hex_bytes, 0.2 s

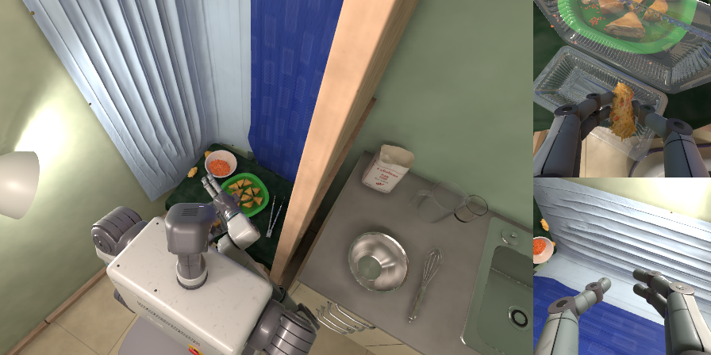R -140 995 516, -51 19 84, -39 -92 -3, 30, tips 0 -24 146, 12 23 147, -12 23 147. L -180 1574 569, 31 85 42, 81 0 -59, 20, tips 0 18 144, 12 -18 146, -12 -19 146. Camera 1605, 4 88 47, 100 -5 0

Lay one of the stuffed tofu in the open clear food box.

8CA7C182A79E9249D0C2B8008008008008008008008008008127FA7E3800800800C7780089A81A80076E814800775818
